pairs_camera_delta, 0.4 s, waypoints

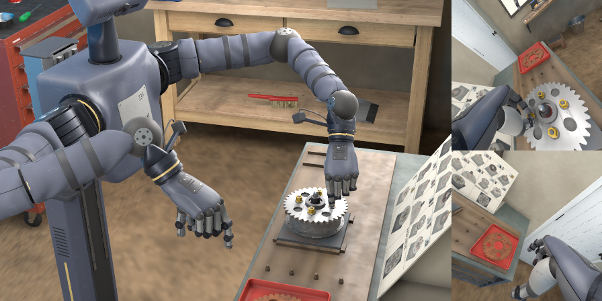R -39 158 1229, 4 88 48, 91 17 -39, 56, tips 15 -1 125, 15 95 126, 6 44 74, -10 40 65, -22 39 59. L 251 115 1564, 4 88 48, 15 -48 86, 0, tips 16 -36 124, 16 -59 125, 7 -43 71, -10 -40 63, -21 -39 57. Base. Camera 1826, -4 -88 -48

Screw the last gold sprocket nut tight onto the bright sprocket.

R: position x=+0 y=+0 z=+0 grip=+1 index index_x=+0 index_y=+0 index_z=+0 middle middle_x=+0 middle_y=+0 middle_z=-1 ring ring_x=+0 ring_y=+0 ring_z=+0 little little_x=+1 little_y=+0 little_z=+0 | L: position x=+0 y=+1 z=-1 rotation rx=+1.9 ry=+41.5 rz=+22.5 grip=+1 thumb thumb_x=+1 thumb_y=-14 thumb_z=-5 index index_x=+2 index_y=+14 index_z=-5 middle middle_x=+0 middle_y=+0 middle_z=-5 ring ring_x=+0 ring_y=+0 ring_z=-4 little little_x=+0 little_y=+0 little_z=-3 | base forward=+0 left=+0 turn_left=+0.0
